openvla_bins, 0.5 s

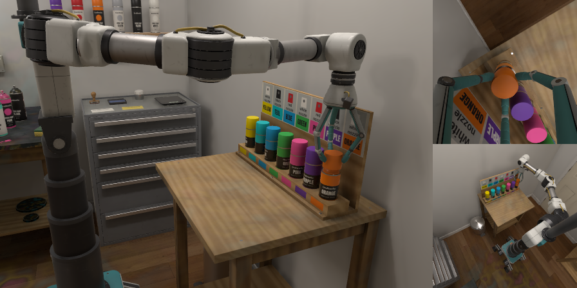R 325 35 951, -1 94 33, -80 -20 57, 45, tips 0 -29 199, 25 14 199, -25 15 199. Base. Camera 1364, 1 -94 -33

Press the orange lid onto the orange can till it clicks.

127 144 134 128 128 128 44 128 128 128 128 128 128 128 128 128 128 128 128
